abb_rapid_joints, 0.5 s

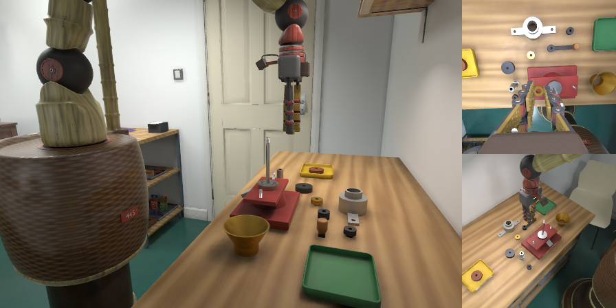R joints -25 14 30 85 0 50 21, 571 253 236, 1 1 -100, 7 -100 -1, 18. Torso joints 263. Base. Camera 755 -520 346, -42 88 -23, 91 42 -3
MoveAbsJ [-24.9,13.9,29.8,85.2,0.2,49.9,20.5], vmax, fine, tool0;
g_MoveTo 18.1;
Set_torso [263.3];
Set_base [0.0,0.0,0.0];

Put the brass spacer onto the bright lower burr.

MoveAbsJ [-21.5,5.8,32.0,94.1,-0.1,47.9,17.2], vmax, fine, tool0;
g_MoveTo 8.6;
Set_base [-0.2,0.1,0.0];
